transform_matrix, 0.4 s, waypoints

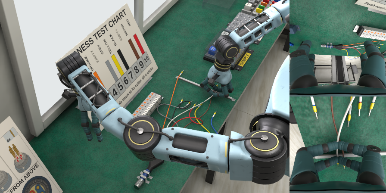R 366 -267 13, 2 10 -99, 100 -4 2, 0, tips 19 -5 109, 19 6 109, -19 6 108, -19 -5 108. L 560 182 173, -31 -14 -94, 21 -97 8, 112, tips 19 66 131, 19 -66 131, -19 -66 131, -19 66 131. Base. Camera 16 854 1121, 36 -61 -70, -85 -52 1
right matrix: 0.034 0.999 0.023 0.366 0.994 -0.036 0.104 -0.267 0.105 0.019 -0.994 0.013; gripper: 0.000; thumb: 0.019 -0.005 0.109; index: 0.019 0.006 0.109; middle: -0.019 0.006 0.108; ring: -0.019 -0.005 0.108
left matrix: 0.929 0.208 -0.306 0.560 0.171 -0.975 -0.143 0.182 -0.328 0.080 -0.941 0.173; gripper: 0.112; thumb: 0.019 0.066 0.131; index: 0.019 -0.066 0.131; middle: -0.019 -0.066 0.131; ring: -0.019 0.066 0.131
base: 0.000 0.000 0.000

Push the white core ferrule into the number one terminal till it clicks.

right matrix: 0.071 0.997 0.025 0.330 0.992 -0.073 0.105 -0.263 0.106 0.017 -0.994 0.010; thumb: 0.019 0.007 0.098; index: 0.019 -0.012 0.093; middle: -0.019 -0.010 0.093; ring: -0.019 0.010 0.093
